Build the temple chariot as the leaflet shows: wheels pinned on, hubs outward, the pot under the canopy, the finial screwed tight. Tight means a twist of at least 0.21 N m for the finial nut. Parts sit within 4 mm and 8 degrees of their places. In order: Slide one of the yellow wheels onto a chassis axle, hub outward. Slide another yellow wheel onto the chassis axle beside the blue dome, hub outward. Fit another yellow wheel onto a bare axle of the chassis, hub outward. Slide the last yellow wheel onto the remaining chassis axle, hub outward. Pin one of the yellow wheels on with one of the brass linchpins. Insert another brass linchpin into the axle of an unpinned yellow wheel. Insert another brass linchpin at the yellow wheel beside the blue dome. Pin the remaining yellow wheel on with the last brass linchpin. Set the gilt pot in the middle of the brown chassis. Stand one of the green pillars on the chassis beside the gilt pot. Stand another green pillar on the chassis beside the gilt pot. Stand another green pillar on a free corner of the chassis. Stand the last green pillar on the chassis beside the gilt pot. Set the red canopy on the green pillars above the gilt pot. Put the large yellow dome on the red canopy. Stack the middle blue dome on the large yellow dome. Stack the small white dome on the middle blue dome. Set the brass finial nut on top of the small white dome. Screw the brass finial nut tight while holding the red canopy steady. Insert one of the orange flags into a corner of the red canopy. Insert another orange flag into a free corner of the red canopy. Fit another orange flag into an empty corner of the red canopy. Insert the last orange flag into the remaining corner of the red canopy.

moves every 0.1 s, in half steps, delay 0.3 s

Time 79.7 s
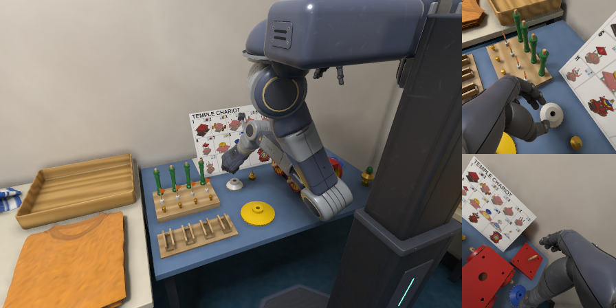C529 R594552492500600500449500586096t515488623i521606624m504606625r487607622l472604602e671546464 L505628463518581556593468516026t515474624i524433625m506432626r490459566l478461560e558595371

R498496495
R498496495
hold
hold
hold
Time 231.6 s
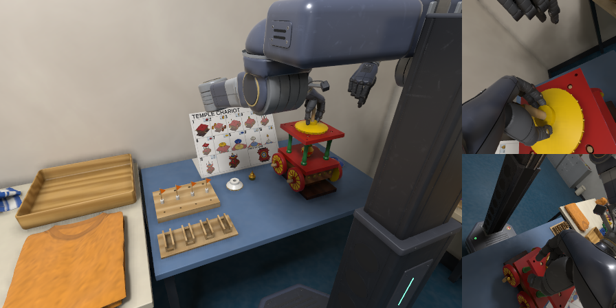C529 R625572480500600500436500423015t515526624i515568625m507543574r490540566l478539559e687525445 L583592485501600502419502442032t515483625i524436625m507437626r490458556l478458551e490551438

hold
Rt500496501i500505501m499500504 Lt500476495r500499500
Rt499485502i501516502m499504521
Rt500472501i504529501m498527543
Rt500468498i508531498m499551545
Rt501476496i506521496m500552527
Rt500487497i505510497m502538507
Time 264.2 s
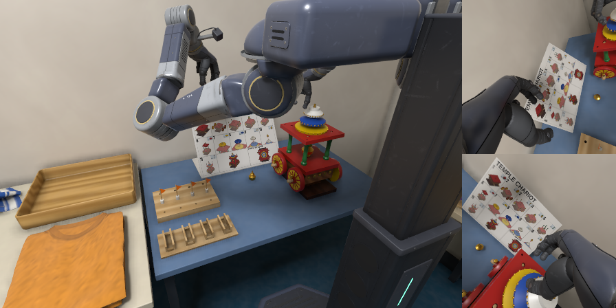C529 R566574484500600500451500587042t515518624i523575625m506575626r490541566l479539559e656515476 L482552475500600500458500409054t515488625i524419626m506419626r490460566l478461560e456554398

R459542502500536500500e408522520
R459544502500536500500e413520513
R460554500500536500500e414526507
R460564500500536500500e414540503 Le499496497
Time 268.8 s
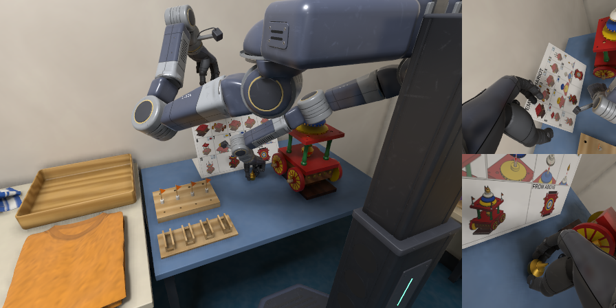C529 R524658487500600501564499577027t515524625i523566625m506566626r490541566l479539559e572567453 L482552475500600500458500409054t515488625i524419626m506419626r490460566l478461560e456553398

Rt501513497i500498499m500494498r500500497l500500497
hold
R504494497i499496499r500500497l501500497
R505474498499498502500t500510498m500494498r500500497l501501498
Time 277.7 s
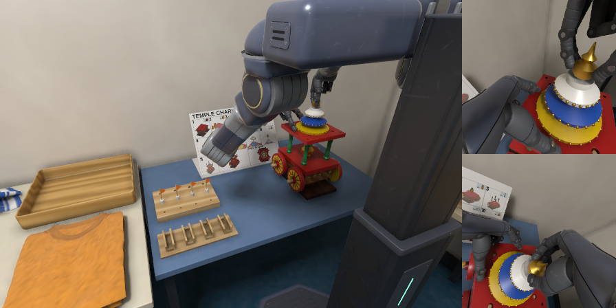C529 R583572485500600500516500599024t515526624i524564625m506565625r490543556l478542551e654517477 L570597491560576475454507412096t517513623i524399626m508394625r490460566l478461560e493584416

R501498498500486500500t500498500i500501500m500501500 Lt493496500m496500500
R503498499500474500500t500497500i500503500m500503500 Lt494496500
R503500499500452500500t500497500i500504500m500504500 Lt494495501
R503500499500424500500t500494500i500508500m500507500r500499502l500499501e584520441 Lt494494500
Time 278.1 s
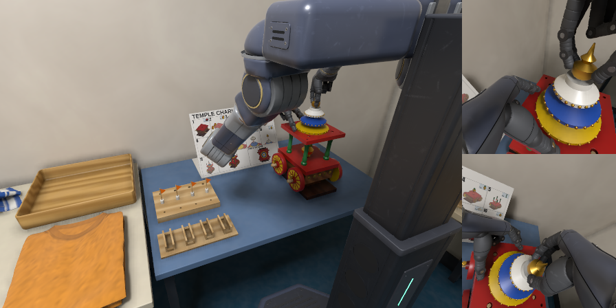C529 R583572485500600500512500599026t516525625i524565626m506566626r490543556l478542551e655517476 L570596491560576475454507412096t516514622i524399626m507393626r490460566l478461560e493584416

R503500499500410500500t500497500r500497503l500500503 Lt494493501
R503498499499412502500r500498506l500499503e582518424
R502498501499414502500i500501500l501498506 Lt497494501
R501498503500416500500t499500500r500500503 Lm498501501
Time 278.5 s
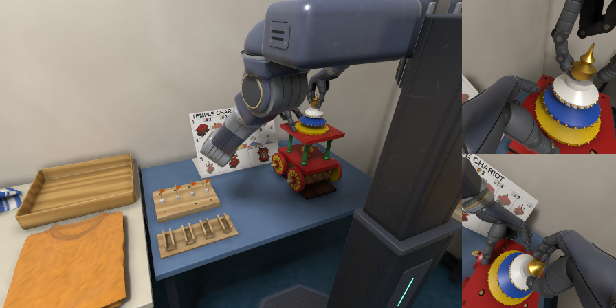C529 R583572484501600500468501595037t516520625i524571626m506572626r490542557l478541552e667520469 L570596491560576475454507412096t515514622i524398626m506393625r490460566l478461560e493584416

R501500503501418503500r500500502l500500503 Lt496494501
R502500501499418502500r500500502l500500502 Lt502495501
R502500501500416500500r500500502e489542513 Lt498495501
R500500500500412500500r500500502 Lt501496501
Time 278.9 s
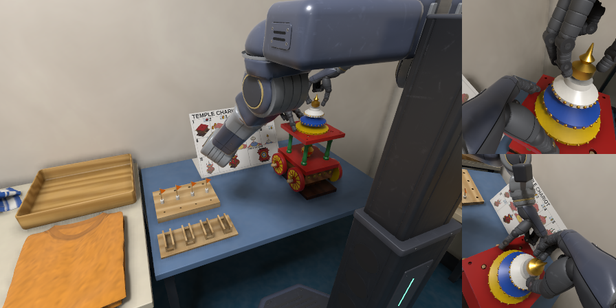C529 R583572484501600500418501557040t515519625i524574626m506574626r490540562l479539558e681525456 L570597491560576475454507411096t515513622i524398626m506393625r490460566l478461560e493584416

R500500500500406500500r500500502 Lt496496501m497502501
R498500499500402500500e447524554 Lt498496501
R498500499500402500500 Lt496496501
R500500500500402500500e430484561 Lt498496501m497502501
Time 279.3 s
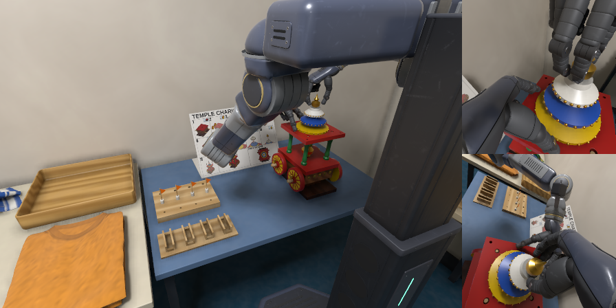C529 R583572485501600500400501495040t515519625i524574626m506574626r490540565l478539559e679535458 L571597491560576476454508412096t517512622i524398626m507393625r490460566l478461560e493584415

R500500500500402500500e427474558 Lt496496501
R500498500500424500500 Lt500496501m497503501
R499500497500464500500 Lt496496501
R501500498 Lt497496501
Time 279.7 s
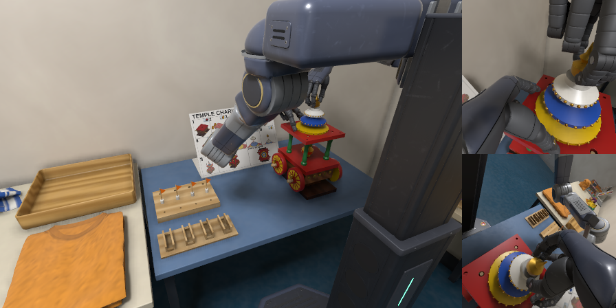C529 R583572485500600500430500428040t515519625i524574626m506574626r490540566l478539559e666537470 L570597491560576476454508412096t517512622i524398626m507393625r490460566l478461560e493584415

Lt496496501
Lt498496501
Lt501496501m497502501
Lt497496501
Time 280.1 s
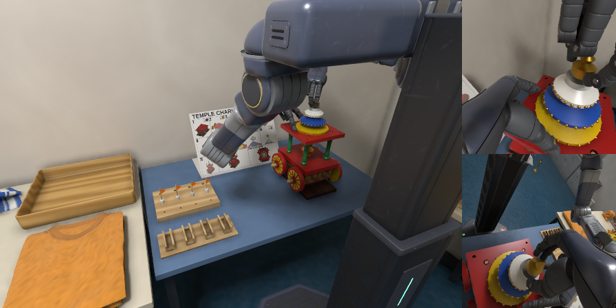C529 R583572485500600500450499413040t515519625i524574626m506574626r490540566l478539559e658536475 L570597491560576476454508411096t517512622i524398626m507394625r490460566l478461560e493584415

R499502502 Lt496496500
Lt497497500
Lt495497500
Lt496497501
hold
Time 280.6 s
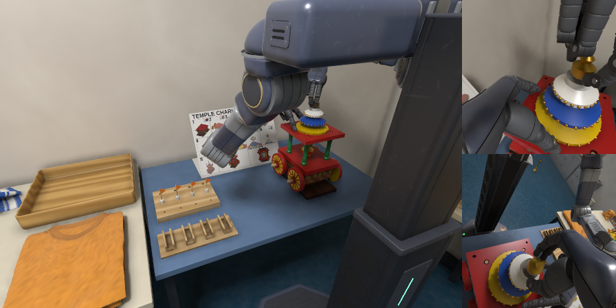C529 R583572485500600500450500413040t515519625i524574626m506574626r490540566l478539559e658536475 L570597491560576476454508412096t518511622i524398626m506394625r490460566l478461560e493584415

Rt500505500i500495500m500495500
Rt500506500i500494500m500494500 Lt496497500
Rt500506500i500494500m500494500
Rt500505500i500499500m501494500 Lm497502501
Rt500505499m501498499 Lt498497501
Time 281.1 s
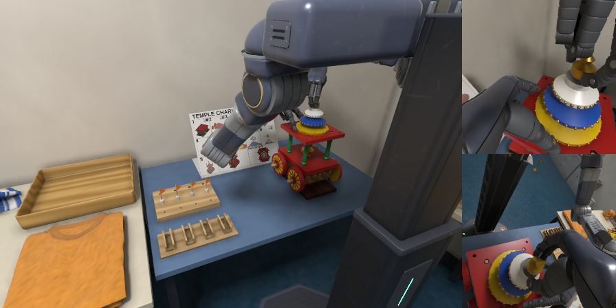C529 R583572485500600500450500413035t515522625i524571626m506571626r490540566l478539559e658536475 L570597491560576476454508411096t517511623i524398625m506394625r490460566l478461560e493584415

Rt500505500m500499499 Lt496497500m497503501
Rt500503499i499495499m500496498 Lt495497500
R501500498t501509498i499492498m499492498r500500498l501500499 Lt496497500
Rt501511497i499490498m500490497r500500497l501500497 Lt500498501
Ri499492498
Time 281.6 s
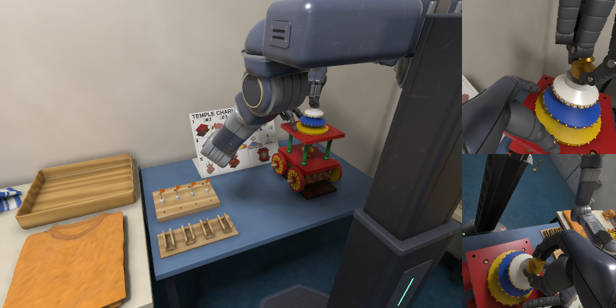C529 R583572485500600500450500413027t515528624i524570626m507568626r490540566l478539559e658536475 L570597491560576476454508411096t517510622i524398625m506393625r490460566l478461560e493584415

Rm500493498r500500497
Rt501512497m500494498r500500497l501500498 Lt494497500
R500498500500504500500l501501498 Lm497503501
R500498500500514500500r500500497l500500498
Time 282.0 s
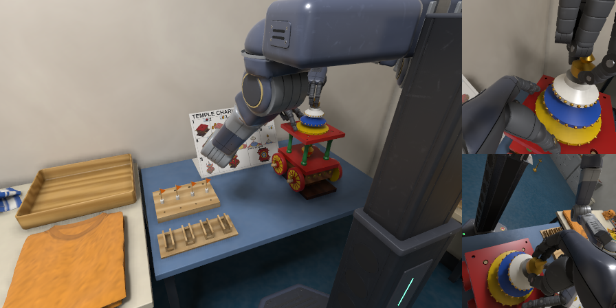C529 R583572485500600500450500413024t515528624i524568625m506566625r490540563l479539557e658536475 L570597491560576476454508411096t518510623i524398625m506393625r490460566l478461560e493584415

R503500499500528500500l500500498e525498485 Lt497497500
R503500499500558500500t501514496i499492498m500493497r500501497l500500498 Lt495497500
R503498499501586498500t502516495i499491498m499492497l500501498e566502452 Lt496497500
R503498499502598501500t503516495r500501498 Lt498498501
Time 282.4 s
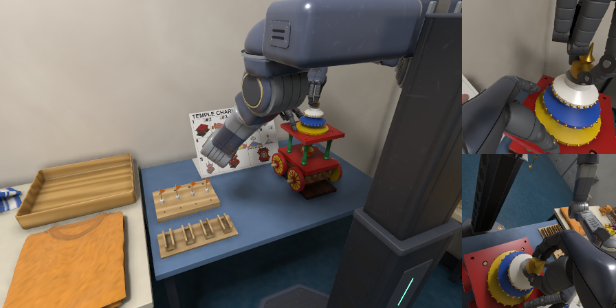C529 R582572485500600500444500417024t514528624i524568625m506566626r490540560l479540554e659536475 L570597491560576476454508411096t517510622i524398625m506393625r490460566l478461560e493584415

R502498496502600501500r500501499l500501499e568488438 Lt496497501
R500498496500600500500t504515496i498490498r500501499l500501499e559466442 Lt498497501
R499498497500598500500t504513496i498491498 Lt496497500m497503501
R497498496502590501500t504515496i498490498r499501499
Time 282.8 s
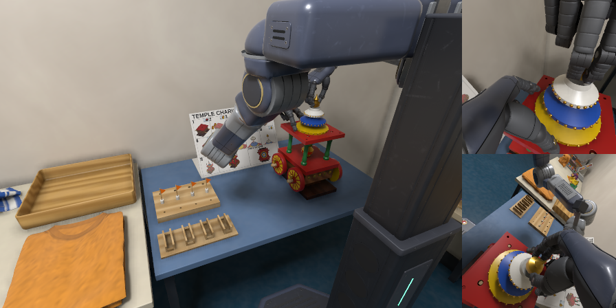C529 R583572485501600500409501458022t513529624i525568625m506565625r490541557l479541552e672536465 L571597491560576476454508411096t517511622i524398625m506393625r490460566l478461560e493584415

R497498496502582501500t504516495r499501499e514434480
R499500497499578502500e499452497
R499500497499578502500t504514496i498492497m501496498r500501499e483498521 Lt499496501
R498498499500580500500t504515495i498491497m501495498 Lt497496501
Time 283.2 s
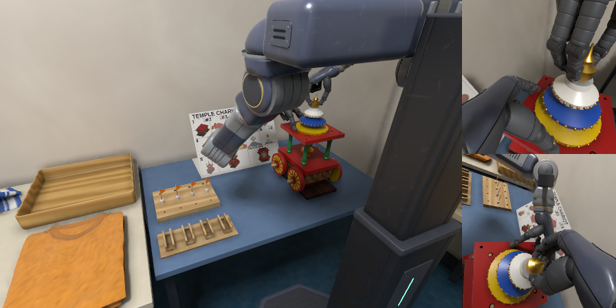C529 R583572485501600500407501537022t514529624i524567626m505564625r490542556l478542551e681527455 L570597491560576476454508411096t516511622i524397625m506394625r490460566l478461560e493584415

R496500498500586500500t504516495 Lt501497501
R496500498500590500500 Lm498502501
R496498498501594498500 Lt498496501
R496498500501598498500e381470580 Lt495497501m498501501
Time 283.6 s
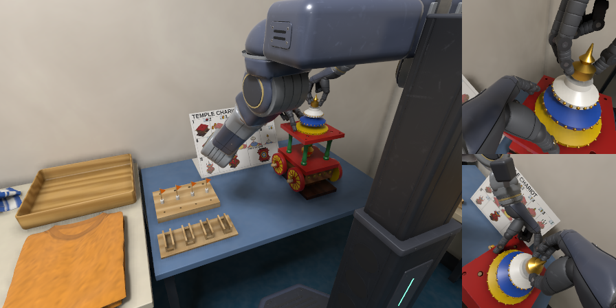C529 R583573485500600499444500583022t514528624i524567625m506564625r490543556l478542551e679521458 L570597491560576476454508411096t516511622i524397625m506394625r490460566l478461560e493584415

R496498500501570498500
R497498501501530498500 Lt496497501
Lt500498500
Rt506517495 Lt496497500
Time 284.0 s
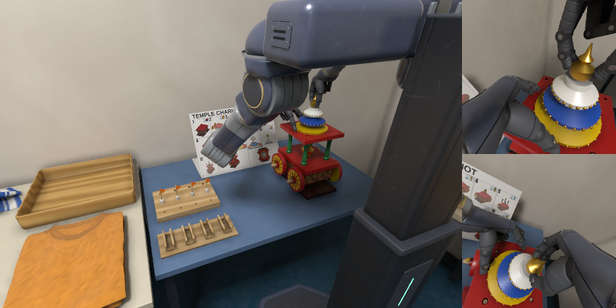C529 R583572485499600500509500600022t513528624i524567625m506564625r490543556l478542551e659515474 L570597492560576476454508411096t517511622i524397625m506394625r490460566l478461560e493584415

Lt497497500
Lt495497500m499501501
R498500499500500500500 Lt498498501
Lt496498500
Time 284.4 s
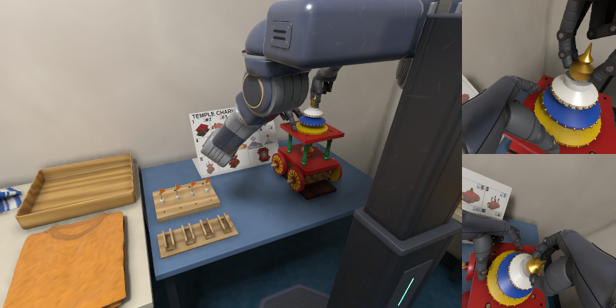C529 R583572485500600501516499599022t513529624i524567625m507564625r490543556l478542551e654514476 L570597492560577476454508411096t517510622i524397625m506394625r490460566l478461560e493584415

Lt500498500
Lt496497500
Rt506516495 Lt497498500m498502500
R498498499498498499500t503508498i499496499m500497499 Lt496498501
R497498501498494499500t500499500i500501500m500501500 Lm498503500
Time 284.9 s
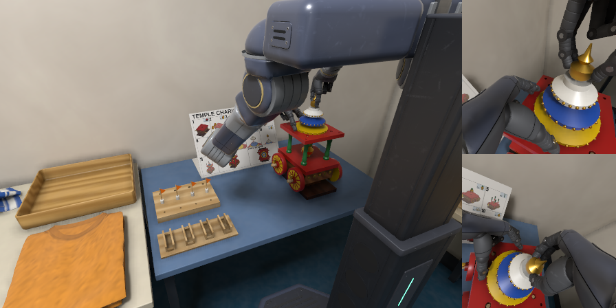C529 R583573485499600501516499599022t513529624i524567625m506564625r490543556l478542551e654514476 L570597491560576476454507411096t517510622i524397625m507393626r490460566l478461560e493584415

R497498501498484499500t500499500i500502500m500502500
R498498499498472499500t500498500i500503500m500503500 Lt496497500
R499500497498450499500t501498500i500504500m500504500e559510466
R501500498498424499500t501495500i500505500m500508500r500498502l500499502 Lt500498500
